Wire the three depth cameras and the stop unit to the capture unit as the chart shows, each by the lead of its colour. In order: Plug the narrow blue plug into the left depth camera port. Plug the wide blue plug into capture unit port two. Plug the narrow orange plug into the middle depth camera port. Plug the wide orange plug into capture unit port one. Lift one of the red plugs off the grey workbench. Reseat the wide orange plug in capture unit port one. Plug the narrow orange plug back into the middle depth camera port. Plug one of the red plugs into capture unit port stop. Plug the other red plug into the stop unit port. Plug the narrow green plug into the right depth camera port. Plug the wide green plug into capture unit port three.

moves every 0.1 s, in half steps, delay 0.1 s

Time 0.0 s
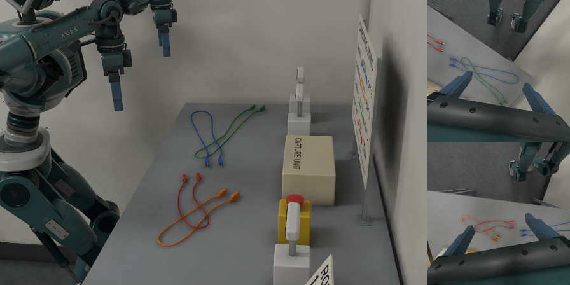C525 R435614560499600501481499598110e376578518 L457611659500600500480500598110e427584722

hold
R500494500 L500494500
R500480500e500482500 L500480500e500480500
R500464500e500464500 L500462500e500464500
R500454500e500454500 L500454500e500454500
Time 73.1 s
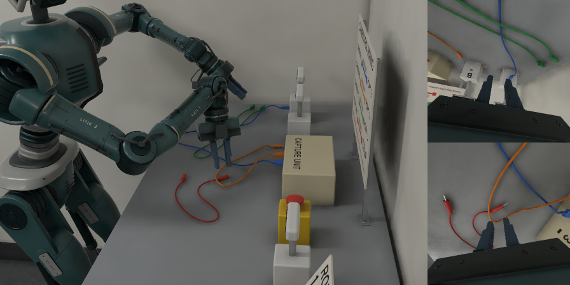C525 R498671572504598479599499516021e448636530 L520654667571569488516501599026e425598721

R494504518531558500500e489516486
R496510514524544498500
R496512508516530497500
R498510504509514498500
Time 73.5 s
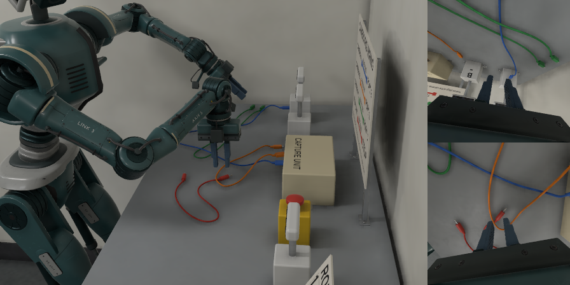C525 R497673576500600497598500479021e447638527 L519654667571569488516501599026e425598721

hold
R500500500500500500500
R500500500
R500502503500500500492
R496506508
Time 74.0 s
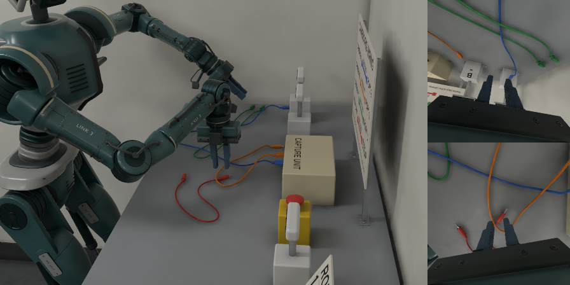C525 R497674576500600500597500475021e445639527 L519654667571569488516501599026e425598721

R490510516500502500500
R488514523500504500500
R489518525500504500500
R491526518500504500500
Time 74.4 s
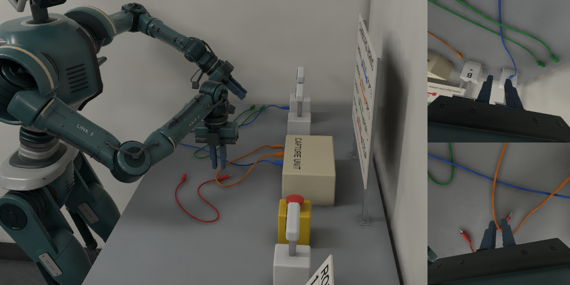C525 R495676580500600500596500473013e445641529 L519654667571569488516501599026e425598721

R493530511
R497526505
R500518503
R500510500
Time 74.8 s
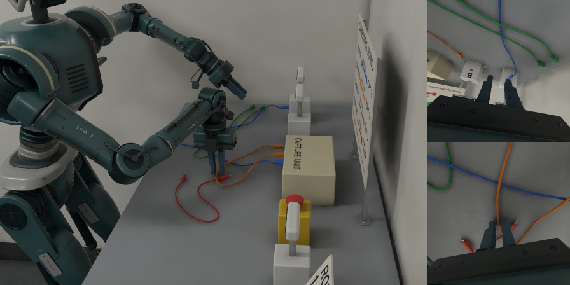C525 R494681582500600500596500471013e443643531 L519654667571569488516501599026e425598721

hold
hold
R500500500500500500487
hold
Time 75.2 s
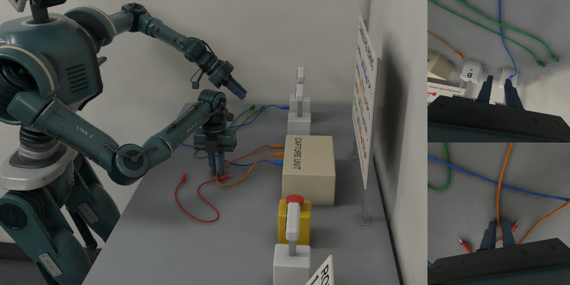C525 R494682582500600500596500472013e443643531 L519654667571569488516501599026e425598721

hold
hold
R500494500
R500478500
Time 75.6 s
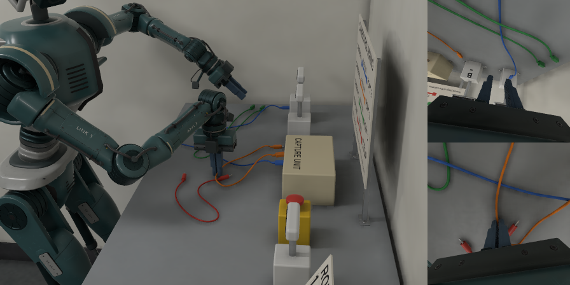C525 R494682582500600500596500472003e443643531 L519654667571569488516501599026e425598721

R502460499
R512452493
R524454482500498500500
R538472471498494501500
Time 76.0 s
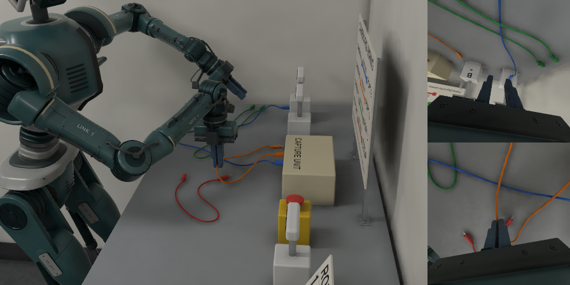C525 R496674581500600500596500472003e444641531 L519654667571569488516501599026e425598721

R548492460498492501500
R555500457500492500500
R555502457500494500500e518468485
R555502457499494498500
